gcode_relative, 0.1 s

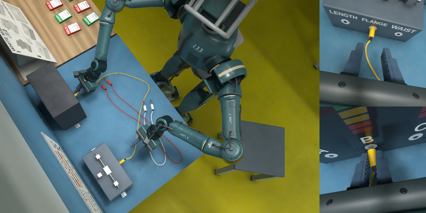R 658 -88 854, 69 15 -71, 20 -98 -1, 12. L 505 308 932, 70 15 -70, 21 -98 0, 32. Base. Camera 613 500 2227, -22 -25 -94, -90 41 10

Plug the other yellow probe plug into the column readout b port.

T1 G91 G1 X2.3 Y0.7 Z0.4 A0.0 B0.0 C0.0 S0.0
